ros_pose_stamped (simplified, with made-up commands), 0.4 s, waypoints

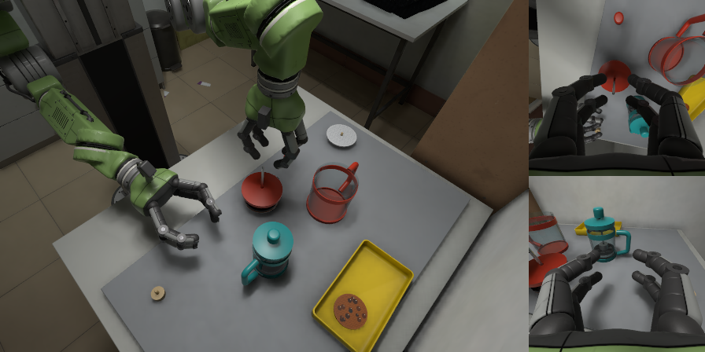R 579 -150 85, 95 20 -24, 20 -98 -1, 45, tips 18 -31 147, 18 31 146, -18 31 146, -18 -32 146. L 583 23 162, 0 0 -100, 95 30 0, 28, tips 18 22 147, 18 -22 147, -18 -22 146, -18 22 146. Base. Camera 825 -265 600, -39 44 -81, 71 70 4
right_pose: {position: {x: 0.5791, y: -0.1503, z: 0.0854}, orientation: {x: -0.784, y: -0.079, z: -0.613, w: 0.065}}
right_gripper: {position: 0.0454}
right_thumb: {thumb_x: 0.0185, thumb_y: -0.0309, thumb_z: 0.1467}
right_index: {index_x: 0.0184, index_y: 0.0305, index_z: 0.1463}
right_middle: {middle_x: -0.0184, middle_y: 0.0315, middle_z: 0.1463}
right_ring: {ring_x: -0.0184, ring_y: -0.0315, ring_z: 0.1464}
left_pose: {position: {x: 0.5834, y: 0.0226, z: 0.1623}, orientation: {x: -0.589, y: -0.808, z: 0.002, w: 0.001}}
left_gripper: {position: 0.0285}
left_thumb: {thumb_x: 0.0185, thumb_y: 0.0223, thumb_z: 0.1465}
left_index: {index_x: 0.0184, index_y: -0.0222, index_z: 0.1466}
left_middle: {middle_x: -0.0184, middle_y: -0.0220, middle_z: 0.1463}
left_ring: {ring_x: -0.0184, ring_y: 0.0225, ring_z: 0.1465}
base: {forward: 0.0000, left: 0.0000, turn_left: 0.000}

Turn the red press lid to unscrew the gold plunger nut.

right_pose: {position: {x: 0.5791, y: -0.1499, z: 0.0852}, orientation: {x: -0.784, y: -0.080, z: -0.613, w: 0.065}}
right_gripper: {position: 0.0456}
right_index: {index_x: 0.0184, index_y: 0.0308, index_z: 0.1464}
right_middle: {middle_x: -0.0184, middle_y: 0.0319, middle_z: 0.1462}
right_ring: {ring_x: -0.0184, ring_y: -0.0316, ring_z: 0.1463}
left_pose: {position: {x: 0.5829, y: 0.0003, z: 0.1152}, orientation: {x: -0.589, y: -0.808, z: -0.001, w: -0.002}}
left_gripper: {position: 0.0287}
left_thumb: {thumb_x: 0.0185, thumb_y: 0.0220, thumb_z: 0.1463}
left_index: {index_x: 0.0184, index_y: -0.0221, index_z: 0.1467}
left_middle: {middle_x: -0.0184, middle_y: -0.0217, middle_z: 0.1462}
left_ring: {ring_x: -0.0184, ring_y: 0.0227, ring_z: 0.1465}
base: {forward: 0.0001, left: 0.0000, turn_left: 0.000}
